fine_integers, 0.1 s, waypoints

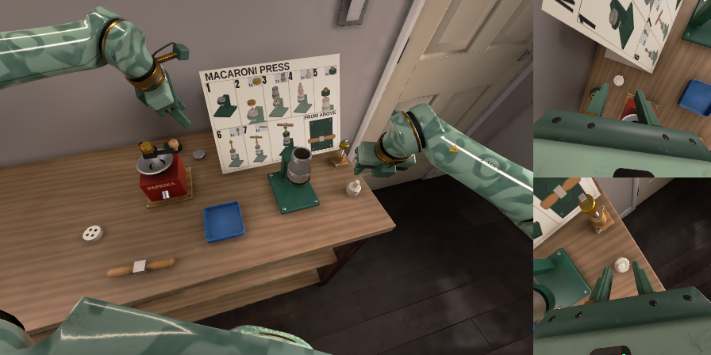R 550 -176 942, 34 3 -94, 10 -99 0, 36. L 560 320 1047, 36 -11 -93, -80 -55 -25, 46. Base. Camera 135 15 1382, 61 12 -78, 19 -98 0
55030,-17564,94173,-30744,-1564,-5432,3590,55975,31991,104708,-26360,14480,-5732,4554,0,0,0

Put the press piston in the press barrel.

55434,-17637,93308,-30925,-1080,-5556,3590,58987,38552,99821,-28977,9312,-7187,4554,-6,0,1
